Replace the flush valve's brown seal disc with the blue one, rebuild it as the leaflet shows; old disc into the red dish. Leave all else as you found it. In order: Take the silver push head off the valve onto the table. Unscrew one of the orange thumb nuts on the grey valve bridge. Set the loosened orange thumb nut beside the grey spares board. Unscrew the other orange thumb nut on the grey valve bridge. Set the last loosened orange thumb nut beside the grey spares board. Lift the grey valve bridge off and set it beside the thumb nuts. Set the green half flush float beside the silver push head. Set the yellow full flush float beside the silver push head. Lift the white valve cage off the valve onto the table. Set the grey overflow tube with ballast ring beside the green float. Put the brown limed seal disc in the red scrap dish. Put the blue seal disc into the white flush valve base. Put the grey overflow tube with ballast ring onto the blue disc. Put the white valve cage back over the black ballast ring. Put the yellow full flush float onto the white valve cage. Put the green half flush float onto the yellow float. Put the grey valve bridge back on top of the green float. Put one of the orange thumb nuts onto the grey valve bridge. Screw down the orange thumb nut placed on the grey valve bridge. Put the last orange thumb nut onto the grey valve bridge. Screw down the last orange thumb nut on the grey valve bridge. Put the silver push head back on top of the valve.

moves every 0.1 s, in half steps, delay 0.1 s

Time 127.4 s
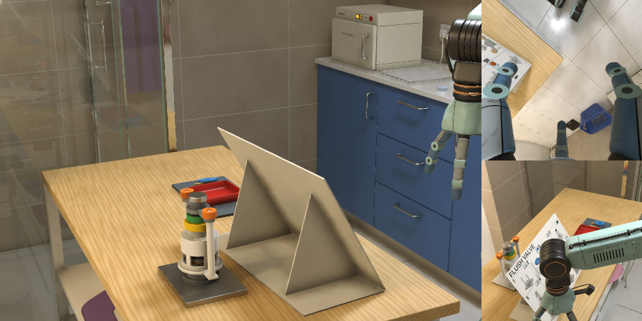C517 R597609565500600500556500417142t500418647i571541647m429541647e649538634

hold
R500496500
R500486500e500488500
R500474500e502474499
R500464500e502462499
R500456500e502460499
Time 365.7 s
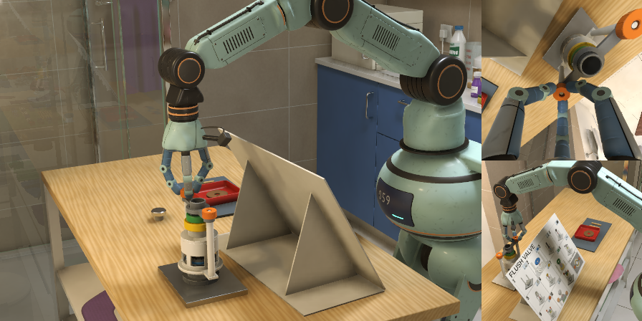C517 R467624604500600500407500463021t500482645i516507646m485511646e541538643

R499498503500620500500i483496491m515488491
R499498503500620500500
R502498504500620500500
R502498504500620500500
R502498504500620500500
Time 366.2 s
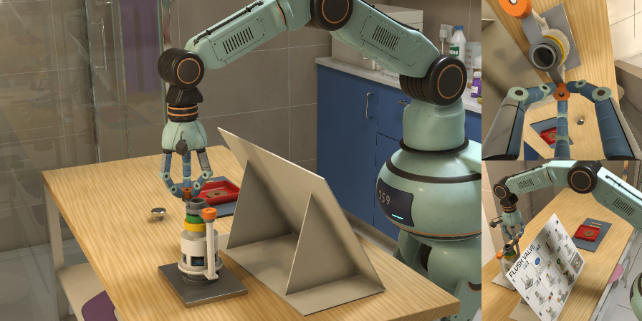C517 R467624604500600500426500568021t500482645i516507646m485511646e541538643

R501498502502618499500
R501498502502620499500
R501498502500620500500
R503498501500618500500
R503498501500618500500i483497492
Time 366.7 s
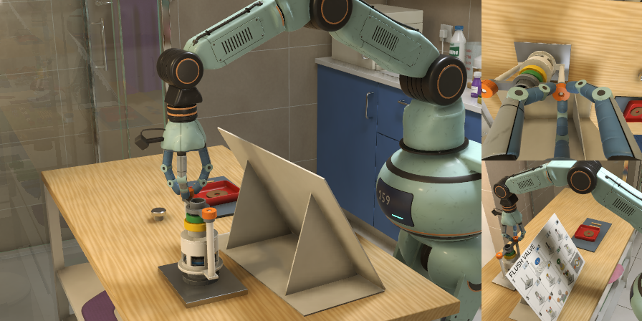C517 R467624604500600500528500596021t500481645i516507645m484510646e541538643

R503498501500610500500
R502498499500570500500
R502498499500524500500
hold
hold
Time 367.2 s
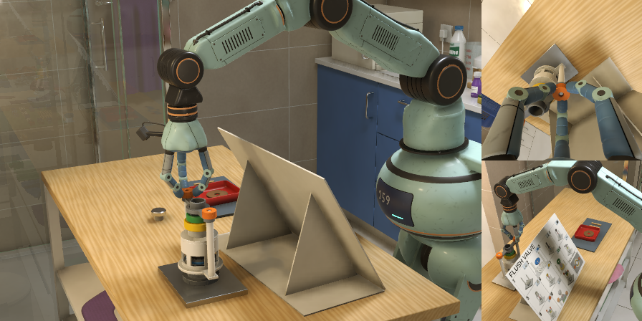C517 R467624604500600499573500568021t500481645i516507646m484510646e541538643

Rt500508497i488496495m512492494
R502498499500498500500t500503499i495499498m504497498
R502498499500496500500t500499500i501501500m499500500
R502498499500488500500t500497500i502502500m497501500
R502498499500448500500i502502500m498501500
R500500500500406500500
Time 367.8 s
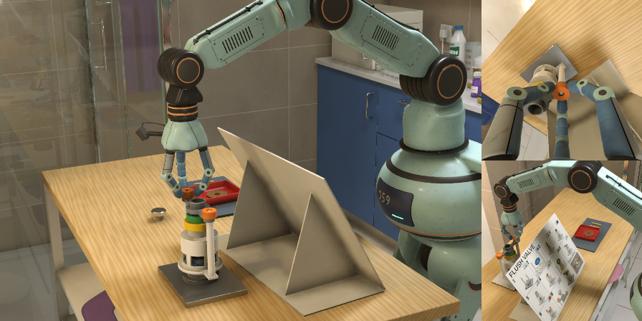C517 R467624604500600500560500580027t500478646i519509646m482511646e541538643

R500500500500386500500
R500500500500380500500i501501500m498501500
R500500500500380500500t500499500i501501500
R500500500500380500500i501501500
R498500501500380500500i501501500
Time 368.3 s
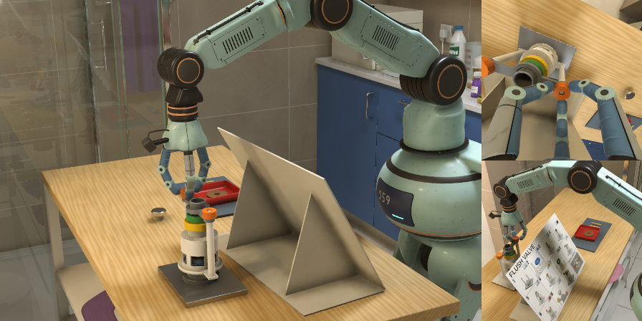C517 R467624604500600500456500590030t500477646i520510646m480512646e541538643

R498500501500382500500t500499500i501501500
R500500500500382500500i501501500m499500500
R500498500498380501500
R500498500500380500500
R500500500500380500500i500501500
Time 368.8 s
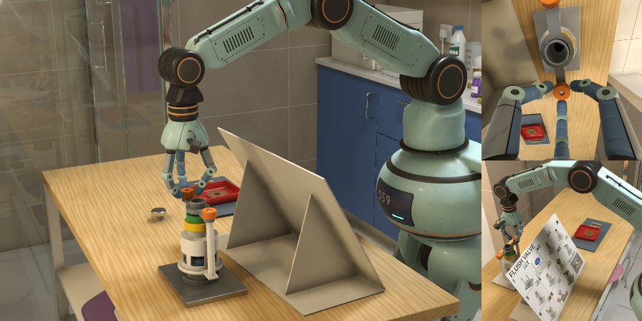C517 R467624604500600500401500511032t500476646i521511646m479512646e541538643

R499502498500380500500t500499501
R500500500500382500500
R500500500500382500500
R500500500500382500500
R500500500500380500500
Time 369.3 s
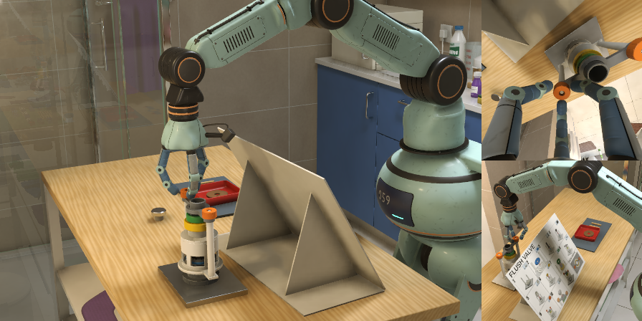C517 R467624604499600500457500410033t500475647i521512646m479512647e541537643

R500500500500382500500
R500500500500382500500
R500500500500382500500
R500500500500382500500
R500500500500380500500
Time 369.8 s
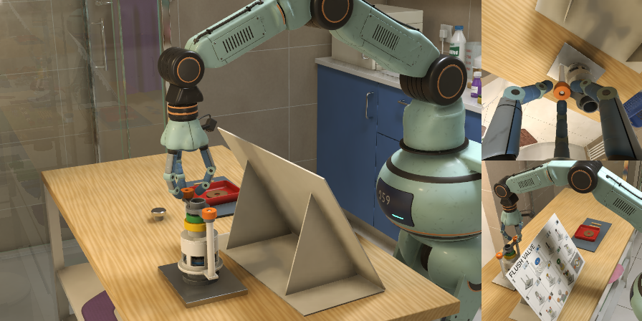C517 R467624604500600499562500422033t500475647i521512646m479512647e541538643

R500500500500382500500
R500500500500388500500
R500500500500430500500
R499498498500476500500
hold
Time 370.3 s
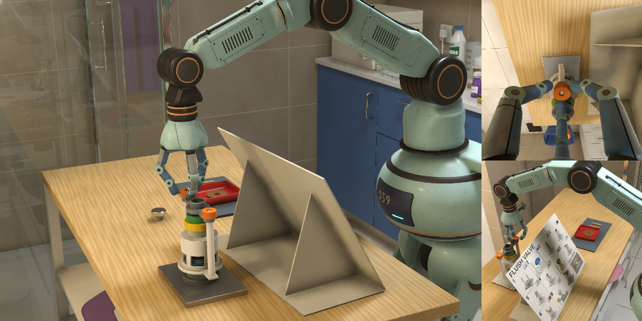C517 R467624604501600500599499485033t500475647i521512646m479512647e541538643

R500500500
Rt500506500i496498500m504497500
R500500500500502500500
Rt500506500i496498500m504497500
R500500500500504500500t500506500i501500500m504498500
Rt500502499i498498499m502499499
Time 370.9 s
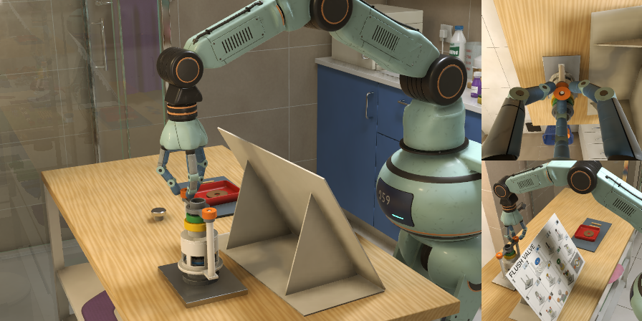C517 R467624604501600500599499485025t500481647i518511647m482510647e541538643

R500500500500504500500t500506496i492495496m508496496
R500500500500512500500t500507496i489494495m510494495
R500500500501552502500t500509496i489494495m510493495
R500500500501594502500i488494495m510493495
R500498500500612500500t500509496i488494494m511492494
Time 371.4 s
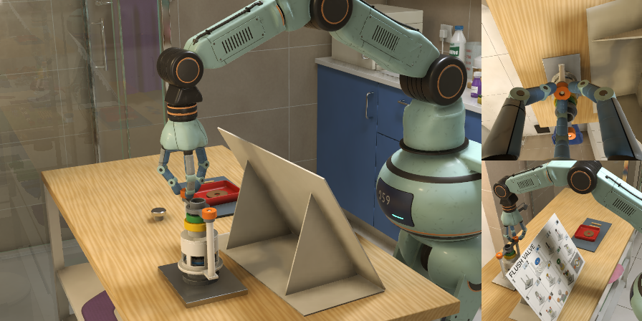C517 R467624604500600500591500458022t500482646i518510646m484510646e541538643

R500498500500620500500t500511495i486493493m512491493
R500500500500620500500t500512494i485492492m514490492
R500498500500618500500t500513494i484492492
R500498500500618500500
R500498500500620500500
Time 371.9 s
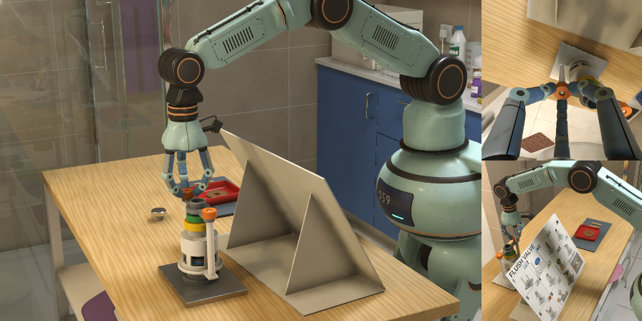C517 R467624604500600500502500400022t500482646i517510646m484510646e541538643

R500498500500616500500
R500498500500618500500
R499498498500620500500
R499498498500618500500
R498498501500618500500
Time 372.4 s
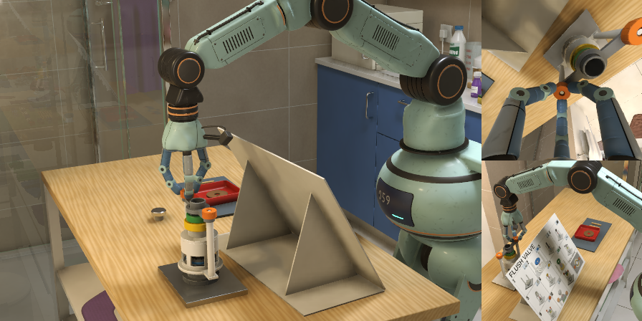C517 R467624604500600500411500455021t500482646i517509646m484509646e541538643

R498498501500618500500
R498498501500618500500
R498498501500618500500
R498498501501622502500
R498498501501620502500
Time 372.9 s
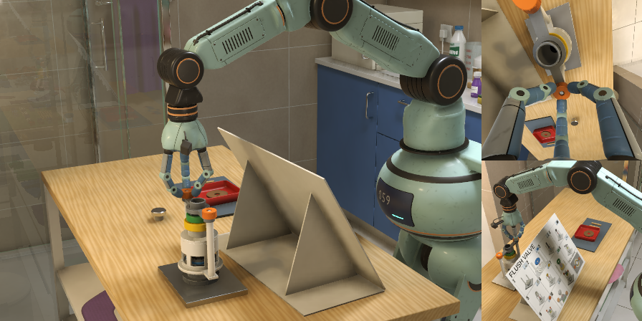C517 R467624604500600500420500560021t500482646i517509646m484510646e541538643

R497498499500618500500i484494493m513489492
R497498499500620500500i483496493m511486492
R498500501500496500500i481499492m510484492
Ri481502493m510483492
hold
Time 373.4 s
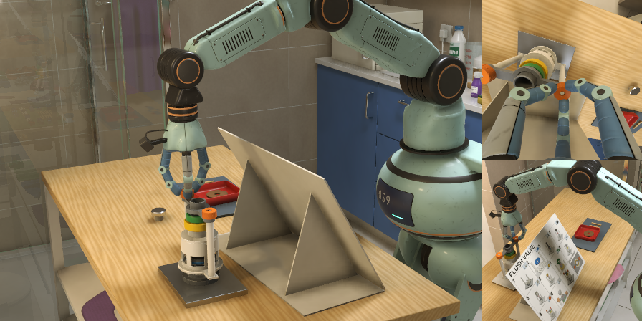C517 R467624603500600500464500593021t500482646i516507645m483510646e541538643

hold
hold
R503502503500524500500
R503502503500544500500
R503502503500534500500i484500493m515485490
